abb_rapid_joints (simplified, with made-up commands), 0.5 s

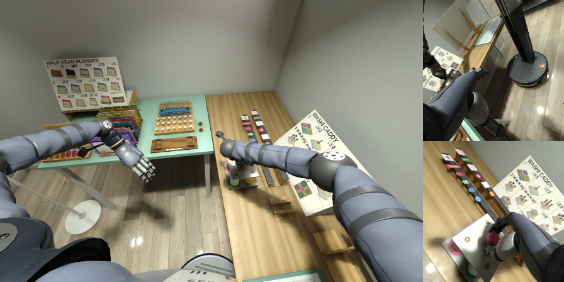R joints 67 2 -107 63 44 -84 126, 576 -41 123, -1 0 -100, 65 -76 -1, 26, tips 16 27 124, 24 68 125, 6 69 125, -10 43 56, -22 42 51. L joints 54 68 -81 76 120 -76 -117, 408 408 170, 0 0 -100, 38 92 0, 96, tips 15 34 108, 21 -127 110, 4 -128 111, -12 -128 107, -30 -123 86. Torso joints 912. Base. Head 12 50. Camera 125 17 799, 63 13 -77, 21 -98 0
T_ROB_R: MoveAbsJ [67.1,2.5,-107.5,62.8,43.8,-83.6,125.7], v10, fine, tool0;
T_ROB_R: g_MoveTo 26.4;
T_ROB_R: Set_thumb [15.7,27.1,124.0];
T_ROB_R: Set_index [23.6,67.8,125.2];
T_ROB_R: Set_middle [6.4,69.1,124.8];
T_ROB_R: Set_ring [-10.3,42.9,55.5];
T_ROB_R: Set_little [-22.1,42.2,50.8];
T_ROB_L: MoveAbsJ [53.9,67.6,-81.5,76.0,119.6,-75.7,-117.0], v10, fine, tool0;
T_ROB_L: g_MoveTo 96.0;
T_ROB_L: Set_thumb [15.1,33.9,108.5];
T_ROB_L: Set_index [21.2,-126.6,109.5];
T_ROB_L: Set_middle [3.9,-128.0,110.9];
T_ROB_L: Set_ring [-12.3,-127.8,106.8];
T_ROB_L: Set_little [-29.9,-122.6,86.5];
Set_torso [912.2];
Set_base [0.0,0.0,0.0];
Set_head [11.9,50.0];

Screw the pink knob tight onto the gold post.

T_ROB_R: MoveAbsJ [61.2,-11.7,-92.5,31.7,45.7,-95.0,137.7], v300, fine, tool0;
T_ROB_R: g_MoveTo 11.8;
T_ROB_R: Set_thumb [18.0,45.5,118.9];
T_ROB_R: Set_index [22.4,60.4,122.7];
T_ROB_R: Set_middle [6.2,60.6,121.8];
T_ROB_R: Set_ring [-10.6,42.4,56.0];
T_ROB_R: Set_little [-21.7,42.1,50.9];
T_ROB_L: MoveAbsJ [54.0,67.6,-81.4,76.1,119.6,-75.8,-116.8], v10, fine, tool0;
T_ROB_L: Set_thumb [15.1,34.1,109.3];
T_ROB_L: Set_index [21.3,-127.3,109.8];
T_ROB_L: Set_middle [4.0,-128.1,111.1];
T_ROB_L: Set_ring [-12.2,-128.6,107.2];
T_ROB_L: Set_little [-29.4,-122.6,86.5];
Set_torso [911.4];
Set_base [-0.1,0.0,0.0];
